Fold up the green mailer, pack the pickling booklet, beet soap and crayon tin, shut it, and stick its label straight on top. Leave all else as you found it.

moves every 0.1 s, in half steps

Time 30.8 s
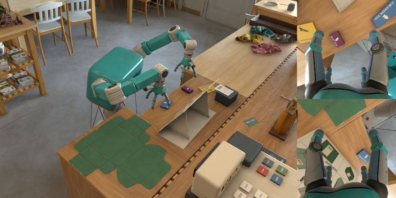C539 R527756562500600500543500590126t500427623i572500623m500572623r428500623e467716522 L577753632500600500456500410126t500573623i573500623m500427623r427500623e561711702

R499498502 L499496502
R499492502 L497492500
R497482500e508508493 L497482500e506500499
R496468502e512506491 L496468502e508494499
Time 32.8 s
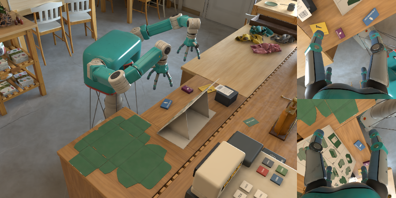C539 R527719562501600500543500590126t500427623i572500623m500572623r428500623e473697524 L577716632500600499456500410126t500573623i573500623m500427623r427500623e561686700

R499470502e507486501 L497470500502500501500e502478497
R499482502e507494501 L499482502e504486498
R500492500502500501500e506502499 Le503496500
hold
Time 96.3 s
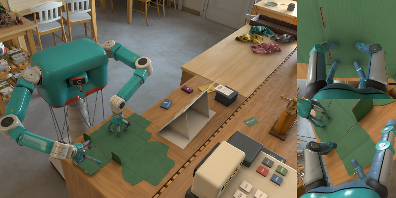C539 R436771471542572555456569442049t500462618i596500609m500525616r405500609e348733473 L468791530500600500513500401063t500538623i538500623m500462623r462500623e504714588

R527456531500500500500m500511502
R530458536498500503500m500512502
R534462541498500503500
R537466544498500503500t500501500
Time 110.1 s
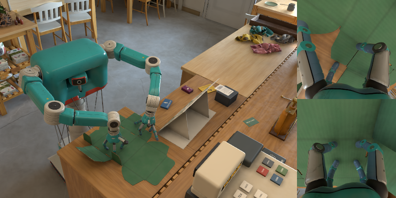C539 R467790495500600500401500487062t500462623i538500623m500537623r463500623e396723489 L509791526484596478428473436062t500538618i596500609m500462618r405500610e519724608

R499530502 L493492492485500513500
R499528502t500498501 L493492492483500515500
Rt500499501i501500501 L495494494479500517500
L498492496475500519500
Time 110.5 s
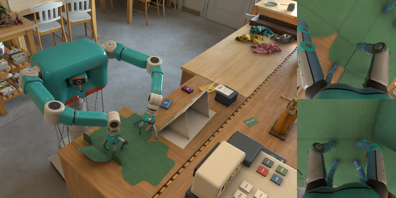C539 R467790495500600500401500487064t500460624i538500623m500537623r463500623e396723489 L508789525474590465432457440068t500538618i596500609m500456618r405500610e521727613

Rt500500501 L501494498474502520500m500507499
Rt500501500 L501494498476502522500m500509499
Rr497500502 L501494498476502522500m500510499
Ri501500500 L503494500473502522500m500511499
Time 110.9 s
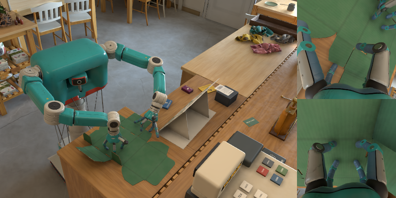C539 R467790495500600500401500487063t500461624i538500623m500537623r463500623e396723489 L509787526462578451439439449069t500538618i596500609m500456618r405500610e523732622

L500496497479502517500m500513499e502524527
Rt500502499m500502501 L496500495m500514499
hold
Lm500514499
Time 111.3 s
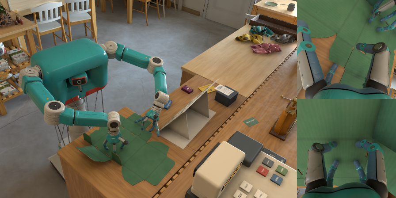C539 R467790495500600500401500487062t500462623i538500623m500538623r463500623e396723489 L509787526459574446442433453067t500538618i596500609m500458618r405500610e524735626

Lm500515499
Rr496500502 L492496491496500502500m500516499
L492492491495500504500m500516499
L491486488495502504500m500517498
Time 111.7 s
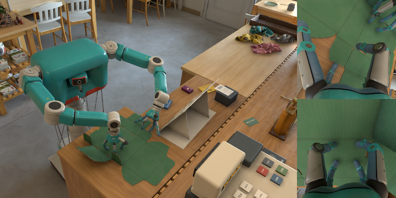C539 R467790495500600500401500487062t500463623i538500623m500538623r463500623e396723489 L510786527459573445443433453067t500538618i596500609m500458619r405500610e524735627

L488480486m500518498
L485472483m500519497
Rr495500502 L480464480m500520497
Rm500502500 L474462472499502502500m500520497
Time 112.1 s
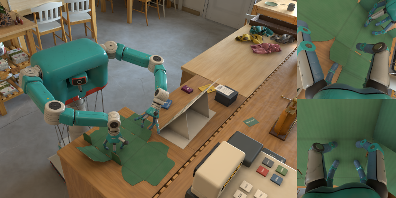C539 R467790495500600500401500487062t500463623i538500623m500538623r463500623e396723489 L509779525460573445442433453062t500538618i596500609m500462617r405500610e524732626

L469466466502502501500m500519497
L464480465504504501500
Ri500500501 L469486466507502498500m500502502
L470492464508500496500m500495504
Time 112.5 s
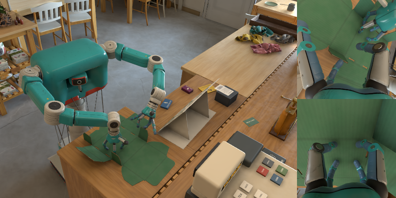C539 R467790495500600500401500487062t500463623i538500623m500538623r463500623e396723489 L503774518461576448440436452045t500538618i596500609m500480614r405500610e523728619

Rr494500503 L469496461506500495500m500490505
Ri500500502 L469506458506500495500m500487505
L467514454509500495500t500499500m500483505
Rm500501501 L466520453m500484504
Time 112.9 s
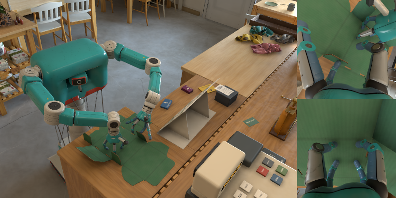C539 R467790495500600500401500487062t500463623i538500623m500538623r463500623e396723489 L496775509463580452438441448057t500538618i596500609m500468619r405500609e519726608

Rm500501501r493500502 L467522454502500497500m500488501
L472530461m500491500
L477536467
L484540475t500501500
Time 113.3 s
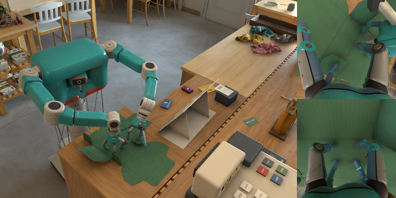C539 R467790495500600500401500487062t500463623i538500623m500538623r463500623e396723489 L490782502464581453437442448066t500537618i596500609m500458619r405500609e513729599

L489538481m500499499
L493526489m500501499
Rm500500501r492500502 Lm500501500
L504490505
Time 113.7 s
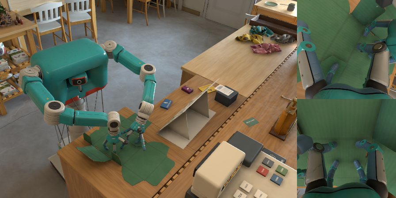C539 R467790495500600500401500487062t500463623i538500623m500538623r463500623e396723489 L489786500465581453437442448064t500538618i596500609m500461617r405500609e511731597

L512466514m500499502
L522446524503500500500m500500501
Ri501500500 L527440531505500496500m500501501
L527440534509500495500m500502500
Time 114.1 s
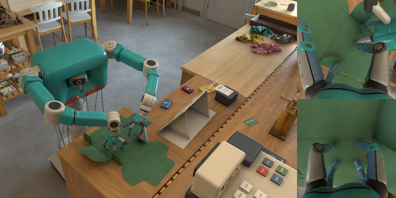C539 R467790495500600500401500487062t500463623i538500623m500538623r463500623e396723489 L493775506466583455436445447064t500538618i596500609m500460619r405500609e515725601

Rm500499500 L527440531512500491500
Rr491500502 L518458519511500493500
L508482506
R498528503500500500500 Lm500501500
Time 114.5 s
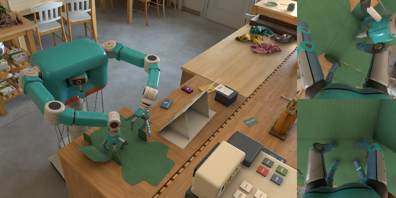C539 R467790495500600500401500487062t500463623i538500623m500538623r463500623e396723489 L496768510469586460434450444063t500538618i596500609m500461618r405500609e517718603

L501500498
hold
hold
Ri500500501r490500502
hold
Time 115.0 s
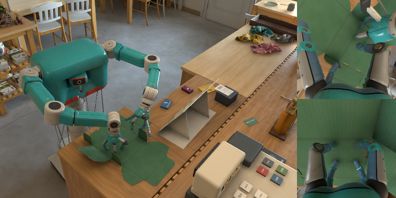C539 R467790495500600500401500487062t500463623i538500623m500538623r463500623e396723489 L496768510469586460434450444062t500538618i596500609m500462619r405500609e516718603

hold
R488508509 L486500532506496499500
R475490519i500500502e482482484 L470500568511490496500
R449484539 L456496600515488494500
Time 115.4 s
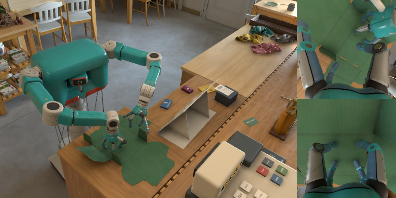C539 R464789498499600501401499487062t500463623i538500624m500538623r456500625e394722488 L492768519473589463436454438062t500538618i596500609m500462619r405500609e519716609

R431484553498502499500i499500500r497500500 L443494616518486493500e527454564
R439500543r506500499 L441502622519486495500e519456557
R462514526r508500499 L445514614519486495500
R485522513r507500499 L447538598518492493500
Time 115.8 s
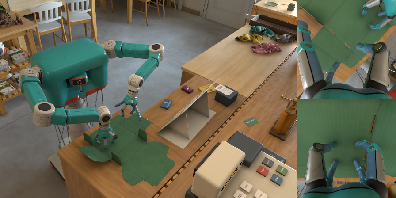C539 R453790505500600500401500488061t500463623i537500624m500537623r460500624e386719482 L480770543480594472441466427062t500538618i596500609m500462619r405500609e523707621

R492528507 L449564582516496492500
R496526502r502500500 L453576567513498493500
Ri499500500 L461578553511500493500
L476572532
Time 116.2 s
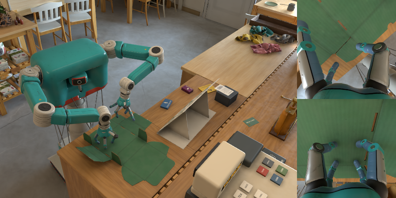C539 R453790506500600500401500488061t500463623i539500623m500537623r461500622e386720482 L470786557485597481440475424062t500538618i596500609m500462619r405500609e524712621

Rm500501500r503500500 L489560511
Rr503500501 L497534500
hold
Rt500499501m500501501 Lm500497502
R496524499i498500501r503500502 L501506498500500500500m500496502
